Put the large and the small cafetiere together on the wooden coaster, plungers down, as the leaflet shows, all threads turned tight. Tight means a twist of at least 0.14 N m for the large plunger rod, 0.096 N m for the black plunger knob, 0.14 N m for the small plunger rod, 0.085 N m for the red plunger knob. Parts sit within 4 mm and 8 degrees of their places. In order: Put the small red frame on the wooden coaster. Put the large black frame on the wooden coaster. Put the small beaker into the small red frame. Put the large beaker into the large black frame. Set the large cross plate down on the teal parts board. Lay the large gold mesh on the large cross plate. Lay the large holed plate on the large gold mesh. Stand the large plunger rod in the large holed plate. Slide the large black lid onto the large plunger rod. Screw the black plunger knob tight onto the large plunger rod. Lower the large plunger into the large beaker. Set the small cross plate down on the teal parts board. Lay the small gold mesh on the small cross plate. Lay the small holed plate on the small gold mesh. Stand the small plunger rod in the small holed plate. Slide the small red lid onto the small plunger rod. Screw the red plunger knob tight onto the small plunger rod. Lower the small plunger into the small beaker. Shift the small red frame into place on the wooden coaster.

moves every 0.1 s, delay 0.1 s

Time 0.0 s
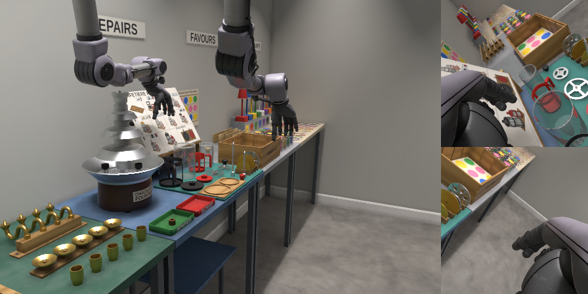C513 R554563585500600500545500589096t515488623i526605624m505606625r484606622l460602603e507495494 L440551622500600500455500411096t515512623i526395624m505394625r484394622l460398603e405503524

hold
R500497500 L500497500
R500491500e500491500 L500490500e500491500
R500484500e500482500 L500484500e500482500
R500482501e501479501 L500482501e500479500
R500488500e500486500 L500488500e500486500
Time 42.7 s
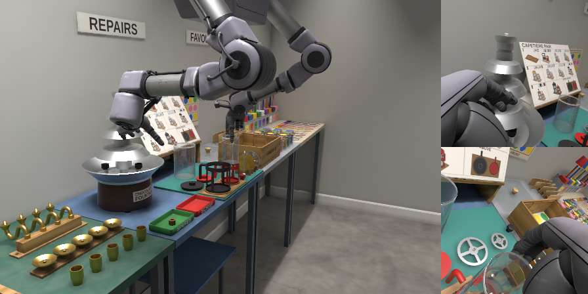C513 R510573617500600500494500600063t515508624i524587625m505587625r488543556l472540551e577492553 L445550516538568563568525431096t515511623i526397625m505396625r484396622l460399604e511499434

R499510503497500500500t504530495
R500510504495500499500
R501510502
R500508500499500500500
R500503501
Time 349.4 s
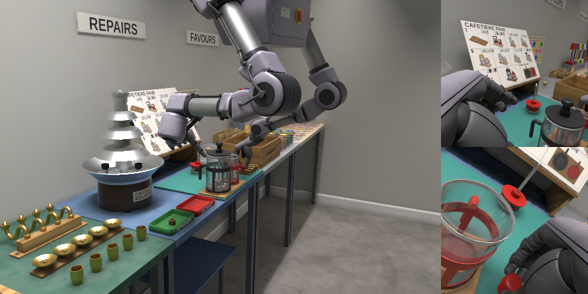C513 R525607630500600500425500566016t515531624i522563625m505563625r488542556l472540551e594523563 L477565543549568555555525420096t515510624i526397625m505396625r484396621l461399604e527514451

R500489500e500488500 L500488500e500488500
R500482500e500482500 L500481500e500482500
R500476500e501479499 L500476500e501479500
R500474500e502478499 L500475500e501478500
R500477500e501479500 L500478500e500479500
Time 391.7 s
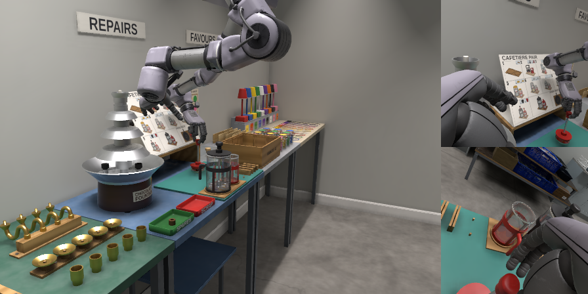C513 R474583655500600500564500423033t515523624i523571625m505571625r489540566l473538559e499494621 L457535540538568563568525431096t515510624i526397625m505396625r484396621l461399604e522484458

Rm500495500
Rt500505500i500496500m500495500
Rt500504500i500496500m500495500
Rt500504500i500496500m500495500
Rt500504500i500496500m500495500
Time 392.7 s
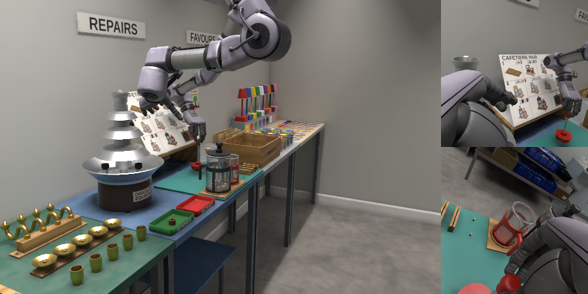C513 R474583655500600500564500423016t515531624i522563625m505562625r489540565l473538559e499494621 L457535540538568563568525431096t515510624i526397625m505396625r484396621l461399604e522484458

R500501500500502500500t503530487i499485494m500485493r500500497
R500503499500511500500r500500497l500500498
R501505498500523500500t504530487i499484494m500484493l500500498
R502505498501538500500t505534484i499482493m500482491r500500497l500500498
R502505498501548501500t506538481i498480492m500480490l500500498
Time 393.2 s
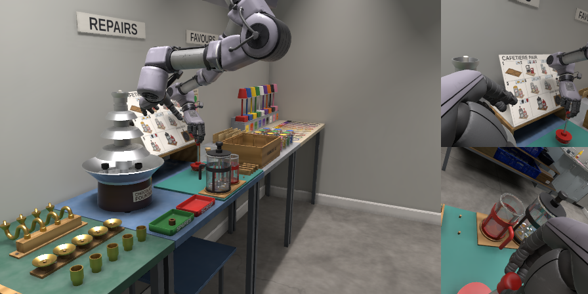C513 R474584655500600500543500410015t514532624i522563625m505562625r489540561l473538555e501494623 L456535540538568563568525431096t515510624i526397625m505396625r484396621l461399604e522484458

R503505498500553501500t506540479i498479492m500479490r500501497l500501498
R502505498499555501500l500501498
R502505497499555501500r500501498l500501498
R502505497499555501500r500501498
R502505497500555501500
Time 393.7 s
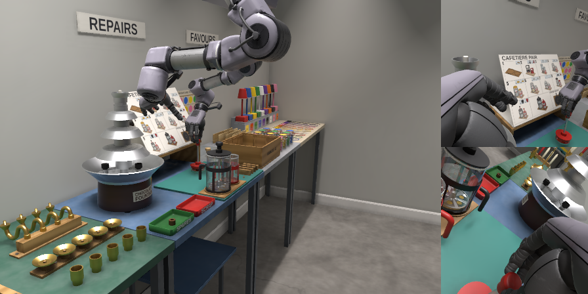C513 R474584655501600501449501414014t514532624i522563625m505561625r488541557l473539552e528497626 L457535540538568563568525431096t515510624i526397625m505396625r484396621l461399604e522484458

R501505497500556500500t506540478r500501499l500501499
R502505497500555501500
R501505497500554501500
R502505497500551500500
R501505498500547500500
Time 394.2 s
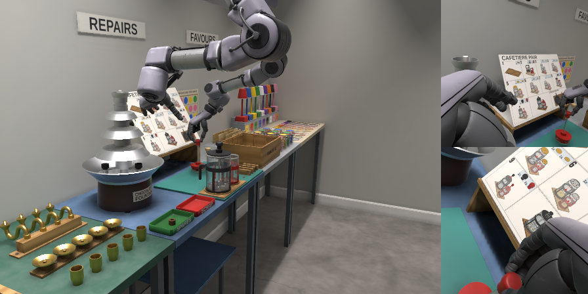C513 R474584655501600500400501496014t514533623i522563625m505562625r488542556l472540551e552497615 L457535540538568563568525431096t515510624i526397625m505396625r484396621l461399604e522484458

R501505498501545500500
R501505497501543500500
R501505497501541500500
R501505498501540500500
R501505498500541500500
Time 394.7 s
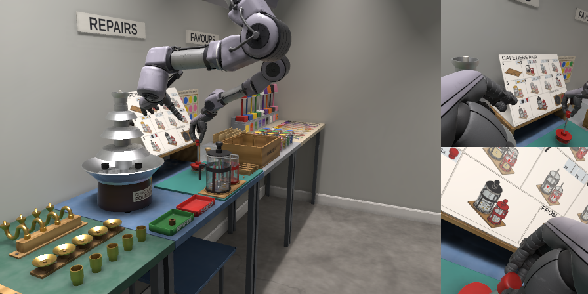C513 R474584655500600500428500570014t514533623i522563625m505562625r488542556l472540551e550501595 L457535540538568563568525431096t515510624i526397625m505396625r484396621l461399604e522484458

R501505498500544499500
R501505499500550499500
R500505498500553499500
R501505498500555499500
R501505498500556499500
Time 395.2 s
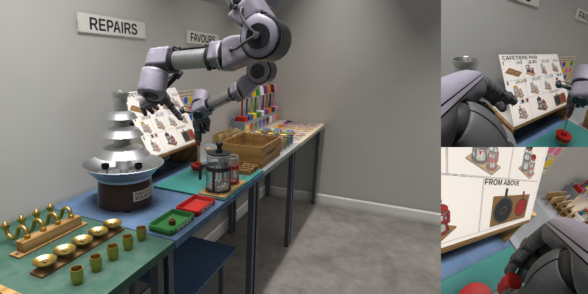C513 R474584655499600500508500600014t514533623i522563625m505562625r488542556l472540551e536504587 L457535540538568563568525431096t515510624i526397625m505396625r484396621l461399604e522484458

R501505499500555499500
R502505499500553499500
R502505498499553499500
R502505498499555500500
R501505498499555499500t508540479m500479489l500501500
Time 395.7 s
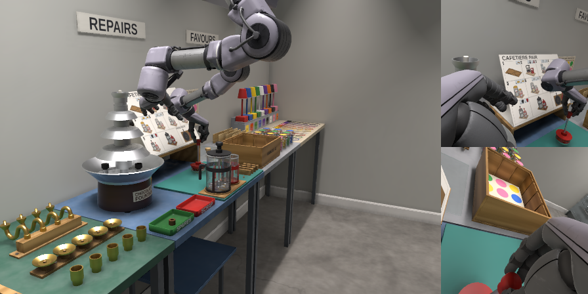C513 R474584656499600501588500547014t513533623i522563625m505562625r488542556l472540551e512503595 L456535540538568563568525431096t515510624i526397625m505396625r484396621l461399604e522484458

R501504498499551499500
R501501498499540500500
R501500499499527500500t504526489i499487495m500487494
R500500500499513500500t500505499i500498500m500498500
R499500500499504500500t499500500i500501500m500501500
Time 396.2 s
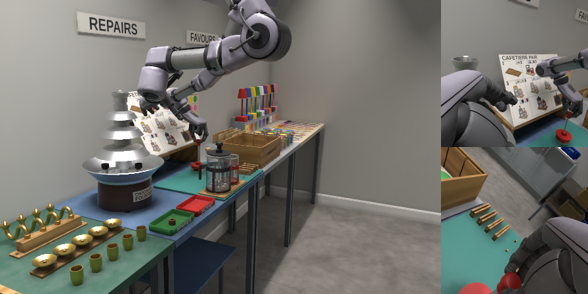C513 R474584656500600501597500476015t515532624i522563625m505562625r488542556l472541551e499498610 L457535540538568563568525431096t515510624i526397625m505396625r484396621l461399604e522484458

Rt499500500
Rt499500499m500501499
Ri500501500m500501500
Rt500497499i500504500m500504500
Rt501492500i501509500m500508500r500499504l500498503
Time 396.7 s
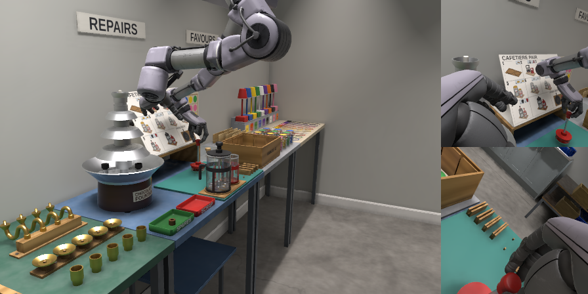C513 R474584655500600500597500475020t514530624i522565625m505564625r488542556l472541551e498497611 L457535540538568563568525431096t515510624i526397625m505396625r484396621l461399604e522484458

Rt501492501m500508500r500499505l501497505
Rt501495501i500504500m500504500r500500506l501498506
R500500500500492500500i500499500r500499506l500499505
R500500500500471500500
R500501499500454500500t500501500r500499504l500500502
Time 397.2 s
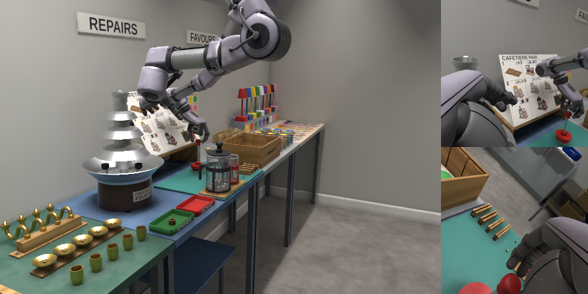C513 R474584656500600500599500485034t515522624i523572625m505571625r489541563l473538558e499498610 L456535540538568563568525431096t515510624i526397625m505396625r484396621l461399604e522484458

R500501499500447500500r500499502
R500500500501445500500l500500501
R500500500501445501500
R500501499500446501500
R499500500501445500500
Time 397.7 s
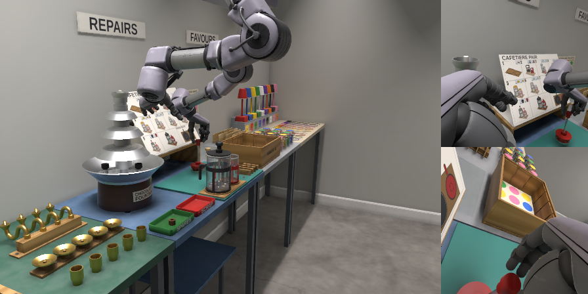C513 R474584655500600499568501574033t515523624i523571625m505571625r489540566l473538559e515504593 L457535540538568562568525431096t515510624i526397625m505396625r484396621l461399604e522484458

R499500500501445501500
R500500499500446501500
R500499500500447501500
R500499500500448501500
R500499500500450501500
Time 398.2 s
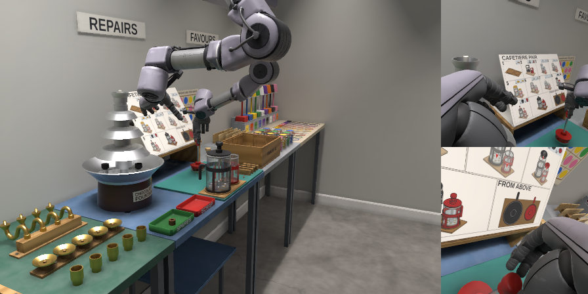C513 R474584655501600499473501596033t515523624i523571625m505571625r489540566l473538559e539504587 L457535540538568562568525431096t515510624i526397625m505396625r484396621l461399604e522484458

R500499500500454502500
R500499500500458502500
R500500501500460501500
R500500501499459500500
R500499500499457500500
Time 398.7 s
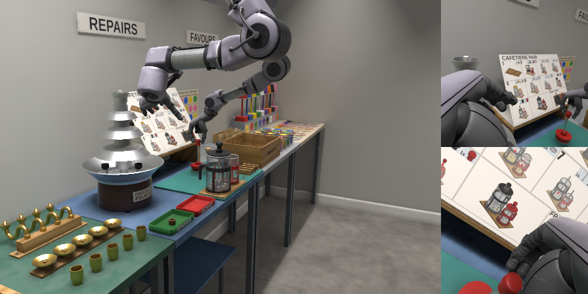C513 R474584655501600501411501546033t515523624i523571625m505571625r489540566l473538559e551501597 L457535540538568563568525431096t515510624i526397625m505396625r484396621l461399604e522484458

R499499500499455501500
R499499499499453501500
R499498501499449501500
R499498501498448500500
R499498501498446500500
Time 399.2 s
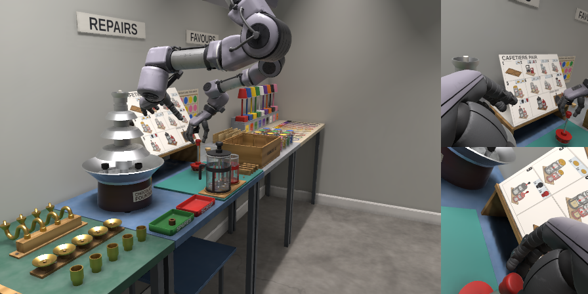C513 R474584655500600501408501461033t515523624i523571625m505571625r489540566l473538559e550497617 L457535540538568563568525431096t515510624i526397625m505396625r484396621l461399604e522484458

R499498500499445500500
R499499500499446500500
R499499500499446499500
R499499500499446499500
R499499500499447499500
